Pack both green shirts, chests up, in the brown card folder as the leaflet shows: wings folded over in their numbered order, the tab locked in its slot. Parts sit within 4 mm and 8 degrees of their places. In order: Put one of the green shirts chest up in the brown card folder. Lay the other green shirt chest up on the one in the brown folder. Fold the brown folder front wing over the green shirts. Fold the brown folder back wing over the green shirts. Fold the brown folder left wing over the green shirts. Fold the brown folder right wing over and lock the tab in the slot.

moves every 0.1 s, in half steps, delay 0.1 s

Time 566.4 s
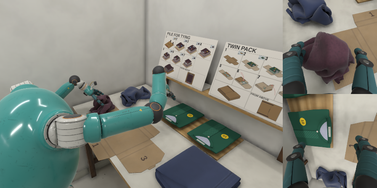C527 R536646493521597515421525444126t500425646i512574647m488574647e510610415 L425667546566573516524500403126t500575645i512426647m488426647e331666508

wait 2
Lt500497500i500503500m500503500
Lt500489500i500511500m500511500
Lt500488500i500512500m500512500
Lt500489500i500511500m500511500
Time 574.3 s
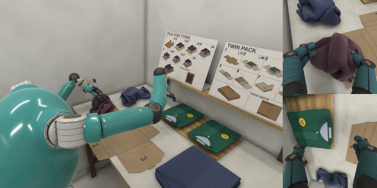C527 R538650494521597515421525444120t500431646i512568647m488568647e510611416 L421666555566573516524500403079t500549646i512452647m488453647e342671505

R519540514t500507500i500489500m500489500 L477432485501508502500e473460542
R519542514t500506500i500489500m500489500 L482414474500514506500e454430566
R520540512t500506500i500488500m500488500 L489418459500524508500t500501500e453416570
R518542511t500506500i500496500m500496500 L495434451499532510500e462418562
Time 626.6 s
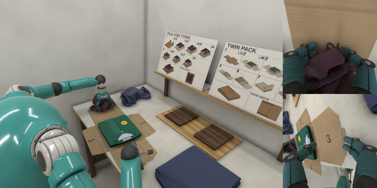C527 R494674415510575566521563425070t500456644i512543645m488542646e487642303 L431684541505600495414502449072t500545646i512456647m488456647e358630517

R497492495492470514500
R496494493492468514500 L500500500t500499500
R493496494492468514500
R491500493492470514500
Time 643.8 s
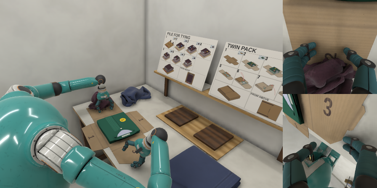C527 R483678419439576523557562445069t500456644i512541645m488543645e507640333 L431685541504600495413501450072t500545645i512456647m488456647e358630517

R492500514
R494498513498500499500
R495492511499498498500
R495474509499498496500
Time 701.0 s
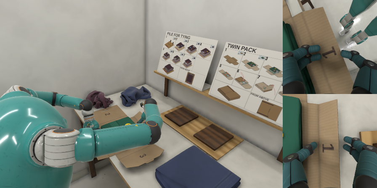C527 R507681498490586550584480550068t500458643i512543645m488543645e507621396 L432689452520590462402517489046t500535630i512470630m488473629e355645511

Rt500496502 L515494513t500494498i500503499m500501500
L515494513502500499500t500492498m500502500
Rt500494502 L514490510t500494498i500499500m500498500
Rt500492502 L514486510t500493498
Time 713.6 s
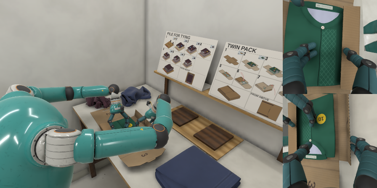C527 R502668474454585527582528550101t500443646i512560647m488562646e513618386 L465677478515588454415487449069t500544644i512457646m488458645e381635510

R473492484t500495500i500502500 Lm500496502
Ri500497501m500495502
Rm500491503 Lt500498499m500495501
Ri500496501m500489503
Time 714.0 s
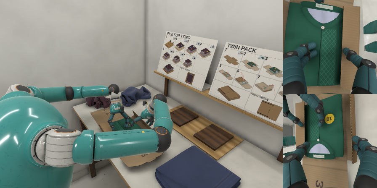C527 R496666470453584527582529550113t500438646i512565646m488571645e515617382 L465677478515588454415487448068t500543644i512457646m488458645e381635510

Ri500496501m500488503
Rm500487502 Lt500499500m500494501
Ri500499500m500487502
Rm500487502
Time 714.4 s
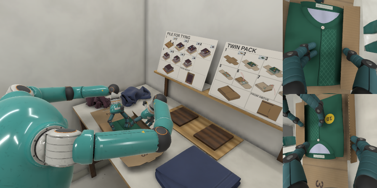C527 R496666470453584527581530550110t500437646i512561647m488567646e515617382 L465677478515588454415487448068t500543643i512457646m488458645e381635510

Rm500488502
Rm500489502 Lt500500501
Rm500490501 Lm500493501
hold
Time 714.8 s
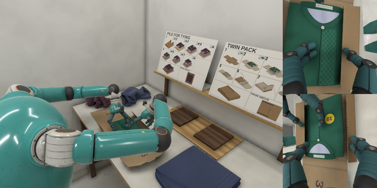C527 R496666470453584527581530550107t500437646i512561647m488561647e515617382 L465677478515588454415487448068t500543644i512457646m488458645e381635510

hold
hold
R490500497498500501500t500499500i500502500m500495501
R480498490497500503500t500496500i500504500m500499502 Lt500501500m500492501
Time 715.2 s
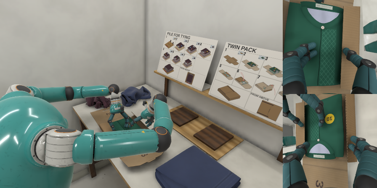C527 R496666470453584527581530550105t500438646i512561647m488559647e515617382 L465677478515588454415487449069t500543644i512457646m488458645e381635510

R477498487t500494500i500506500m500503502
R475500485499502504500t500497500i500503500m500500502 Lm500492500
R475502485t500494500i500506500m500503501
R475506487499500504500t500498500i500503500m500500501 Lm500492500
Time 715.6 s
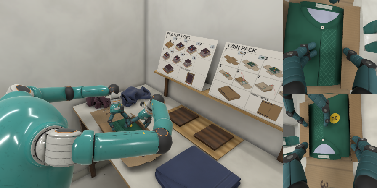C527 R492666468452584526581531549117t500432646i512566647m488566647e515617379 L465677478515588454415487449069t500544644i512457646m488458645e381635510

R477510487t500494500i500506500m500505501
R479512488497500503500m500503501 Lm500492501
R488508492497500503500
R497504497
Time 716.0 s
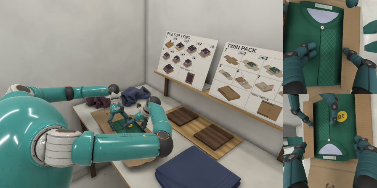C527 R486667465451583525581533549126t500427646i512572647m488575646e516618376 L465677478515588454415487449070t500544644i512457646m488457645e382635510

hold
Rm500495501
R500502500
R498498499m500494501 Lt500499500
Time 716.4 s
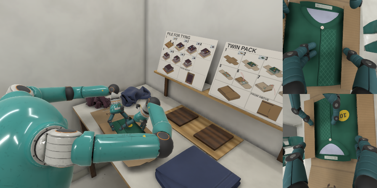C527 R486667464450583525581533549126t500426646i512573647m488576646e516619376 L465677478515588454415487449070t500544644i512457646m488457645e382635510

R498490501m500499500
R503482503m500502499 Lm500492502
R509482505
R520490512
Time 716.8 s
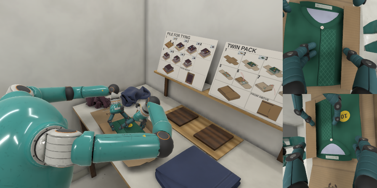C527 R485665464450583525580534549126t500426646i512573647m488571647e516618376 L465677478515588454415487449070t500544644i512457646m488457645e381635510

R528500518 Lt500499499m500493501
R531510521
R530514519
R518510511 Lt500499500
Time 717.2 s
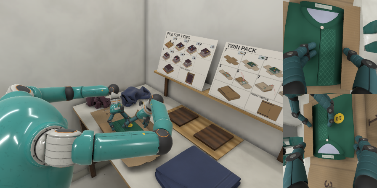C527 R491665467450583525580534549126t500426646i512573647m488573647e515618379 L465677478515588454415487448070t500544644i512457646m488456646e381635510

R507504504
R502502501 Lm500494501
Lt500498501
R505502504
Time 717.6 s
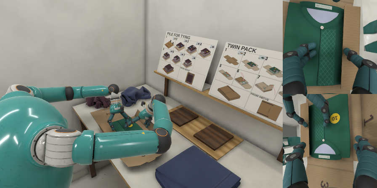C527 R493666468450583525580534549126t500426646i512573647m488573647e515618381 L465677478515588454415488448071t500544643i512457646m488456646e381635510

R521508512
R535512523 Lm500494500
R540512526
R537508523
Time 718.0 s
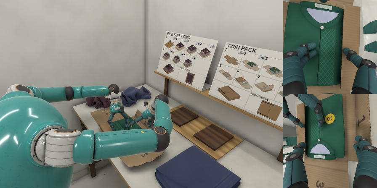C527 R498667472450583525580534549126t500426646i512573647m488573647e514619384 L465677478515588454415487449070t500544644i512457646m488456645e381635510

R532508520 Lm500495501
R530510519 Lm500495501
R527516516499500498500
R521520512
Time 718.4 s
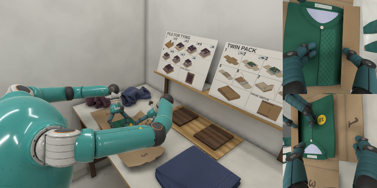C527 R505669476449583525580534549126t500426646i512573647m488571647e511619391 L465677478515588454415487449070t500544644i512457646m488456645e381635510

R516522511m500503499
R512520508500500500500 Lm500496501
R509518505m500504499
R507514504
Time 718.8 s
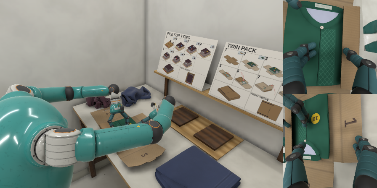C527 R508673478450583525580534549126t500426646i512573647m488571647e509620395 L465677478515588454415487449070t500544644i512457646m488456645e381635510

R503510503m500504499 Lt500499499
Rm500503499
Lm500497501
Rm500501499
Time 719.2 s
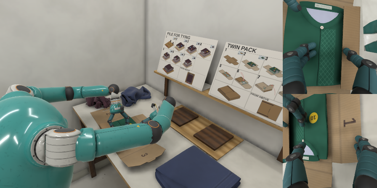C527 R508675478450583525580534549126t500426646i512573647m488574647e508620396 L465677478515588454415487449070t500544644i512457646m488456645e381635510

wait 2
R502502501 Lt500498501
hold
Rm500500499
Rm500499500 Lm500498502
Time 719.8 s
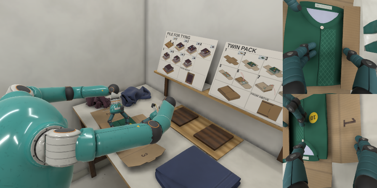C527 R508675478450583525580534549126t500426646i512573647m488574646e508620396 L465677478515588454415488448070t500544644i512457646m488456645e381635510

hold
hold
R500488500
R498476499t500504500i500496500m500495501
R501470502t500507503i500494502m500492503 Lm500497501
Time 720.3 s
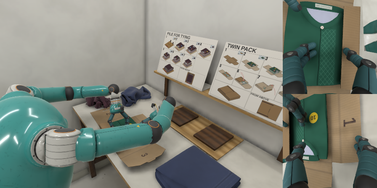C527 R508674478450583525580534549126t500426646i512573647m488574646e508620396 L465677478515588454415488448070t500544644i512457646m488457646e381635510

R507470504t500517505i500487504m500485504
R513470512498506499500t500527504i500480504m500478504
R518474518496512499500t500497497i500501498m500501498
R524490526495516496500t500497496i500499497m500499497 Lm500498500
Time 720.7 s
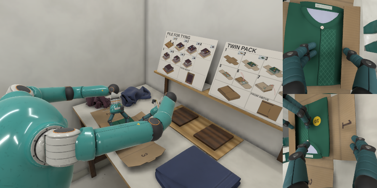C527 R510667479451583525581534547102t500442650i512561650m488560650e508616397 L465677478515588454415488448070t500544644i512457646m488457646e381635510

R530510532493518496500t500495495i500500496m500503496
R527528529495518495500t500506498i500494498m500493498
R521538523498518493500t500510499i500491499
R513542514498518491500t500504500i500496500m500495500
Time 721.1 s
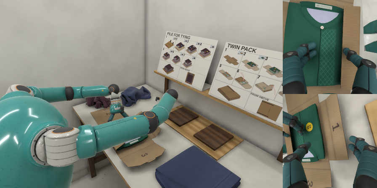C527 R515668485456585528587534535099t500441646i512557647m488557646e504614404 L465677478515588454415488449070t500544644i512457646m488457645e382635510

R505536510498516491500i500495500m500495500 Lt500498499
R502522507499510496500
Rt500501500
Rt500503500 Lt500499500
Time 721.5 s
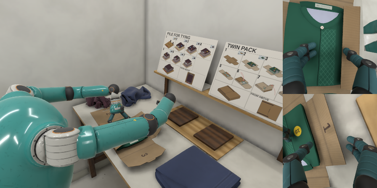C527 R517675487464588531592530524089t500445646i512551647m488551646e504617404 L465677478515588454415487449069t500543644i512457646m488457645e381635510

Rt500501500i500498500m500498500
R500502500500502500500t500507500i500493500m500494500
R489508495498506499500t500502500i500498500m500498500
R476514489496510499500i500501500m500501500
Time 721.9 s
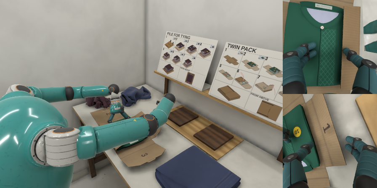C527 R517676487464588531593530523081t500449646i512547647m488547646e504617403 L465677478515588454415488449069t500544644i512457646m488457645e381635510

R465510484497512497500
R459502482499514498500
R465496486498512499500
R470496487498508501500 Lm500498502
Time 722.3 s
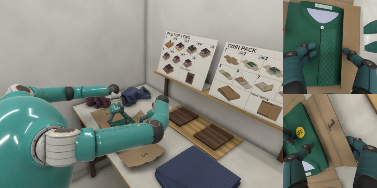C527 R509677484469589532595528513083t500449646i512549647m488550646e509619394 L465677478515588454415487449069t500544644i512457646m488457645e381635510

R476492489498504499500m500500501
R479490488500502500500 Lt500499501
R480486488m500499501
R482486489 Lm500498501
